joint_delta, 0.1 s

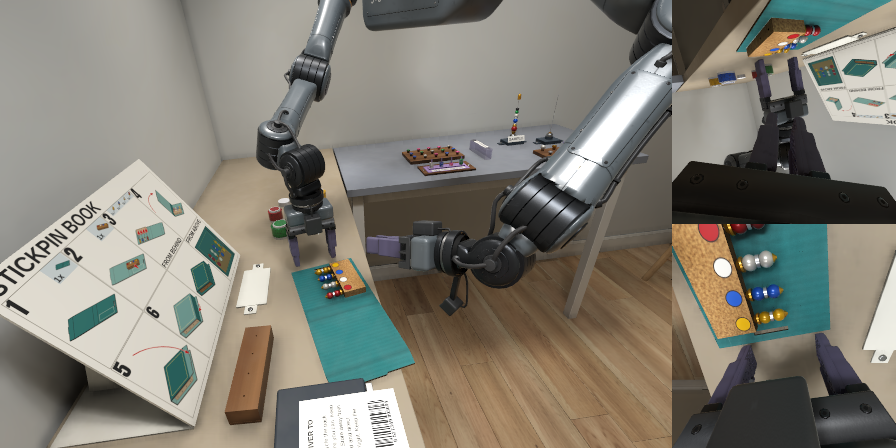R joints 37 -13 -49 42 -58 -67 32, 441 93 31, -1 -1 -100, 94 -33 0, 71. L joints 16 58 -55 76 -30 53 -3, 404 265 121, 23 -95 -23, 93 15 35, 17. Torso joints 727. Base. Camera 748 651 453, -49 -73 -48, -80 59 -8

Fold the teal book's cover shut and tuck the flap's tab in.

R501500494496510505496500 L343440667468575559661500 B500500500
